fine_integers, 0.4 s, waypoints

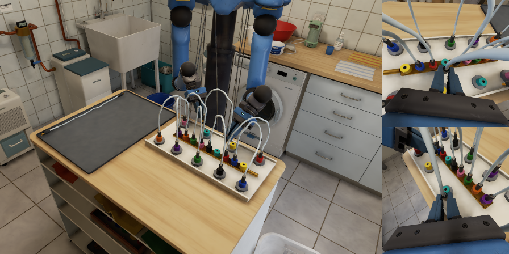R 494 -17 103, 55 44 -71, 62 -78 0, 13. L 625 116 104, 50 -50 -71, -71 -71 0, 13. Base. Camera 1554 90 820, -79 -12 -60, -18 98 5
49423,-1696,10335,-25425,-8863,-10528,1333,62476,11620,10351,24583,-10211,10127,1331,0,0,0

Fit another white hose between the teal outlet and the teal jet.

51237,-288,9696,-25418,-8897,-10539,0,64164,9858,9683,24684,-10254,9990,0,5,4,0
